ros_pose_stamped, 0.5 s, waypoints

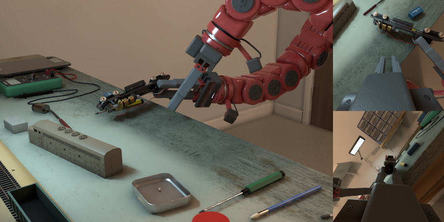R 492 -290 888, 98 -14 17, 7 -51 -86, 19. L 523 -195 887, 41 -40 -82, -70 -71 0, 16. Camera 991 447 1140, -54 -78 -32, -82 58 -3
right_pose: {position: {x: 0.4917, y: -0.2896, z: 0.8882}, orientation: {x: -0.533, y: 0.365, z: -0.686, w: 0.335}}
right_gripper: {position: 0.0187}
left_pose: {position: {x: 0.5231, y: -0.1954, z: 0.8868}, orientation: {x: 0.882, y: -0.363, z: 0.277, w: 0.114}}
left_gripper: {position: 0.0165}

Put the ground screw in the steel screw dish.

right_pose: {position: {x: 0.4915, y: -0.2896, z: 0.8891}, orientation: {x: -0.530, y: 0.363, z: -0.689, w: 0.336}}
right_gripper: {position: 0.0000}
left_pose: {position: {x: 0.5297, y: -0.2031, z: 0.8650}, orientation: {x: 0.882, y: -0.363, z: 0.277, w: 0.115}}
